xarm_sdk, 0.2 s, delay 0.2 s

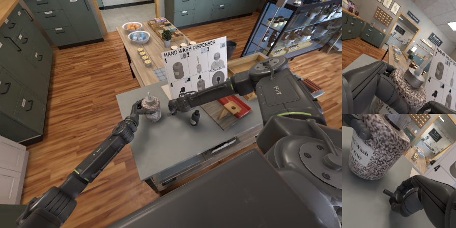R 522 -232 878, 0 0 -100, 100 -1 0, 18, tips 13 25 103, 20 55 105, 5 55 104, -8 34 51, -18 34 45. L 561 -108 958, 19 -95 -26, -98 -20 0, 81, tips 13 13 102, 17 -89 104, 3 -87 105, -11 -85 103, -23 -83 88. Base. Head -25 54. Camera 120 -31 1481, 53 -25 -81, -42 -91 0
right.set_servo_cartesian([522.3, -232.3, 878.4, 179.9, 0.1, 89.7])
right.set_gripper_position(187)
right.move_thumb(13.0, 24.8, 103.5)
right.move_index(19.8, 55.0, 104.6)
right.move_middle(5.0, 55.4, 104.3)
right.move_ring(-8.3, 33.6, 50.6)
right.move_little(-17.8, 33.6, 45.5)
left.set_servo_cartesian([560.6, -107.6, 957.6, 179.9, -74.9, -78.3])
left.set_gripper_position(850)
left.move_thumb(13.2, 12.7, 101.6)
left.move_index(17.4, -89.0, 104.3)
left.move_middle(2.9, -86.8, 104.9)
left.move_ring(-10.7, -84.7, 103.1)
left.move_little(-23.4, -82.9, 88.5)
base.move(0.0, 0.0, 0.0)
head.move(-24.9, 54.0)

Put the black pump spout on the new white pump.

right.set_servo_cartesian([523.7, -231.2, 927.1, 179.9, 0.0, 95.3])
right.set_gripper_position(34)
right.move_thumb(13.8, 36.4, 99.6)
right.move_index(18.9, 48.5, 102.8)
right.move_middle(5.1, 49.1, 102.3)
right.move_ring(-8.3, 34.1, 48.2)
right.move_little(-17.6, 33.6, 44.3)
left.set_servo_cartesian([561.1, -108.7, 957.3, 180.0, -74.9, -78.1])
left.set_gripper_position(770)
left.move_thumb(12.9, 1.7, 103.6)
left.move_index(17.3, -82.6, 106.4)
left.move_middle(2.8, -85.1, 105.1)
left.move_ring(-10.2, -82.3, 103.0)
left.move_little(-23.8, -84.6, 87.5)
base.move(-0.1, -0.1, 0.0)
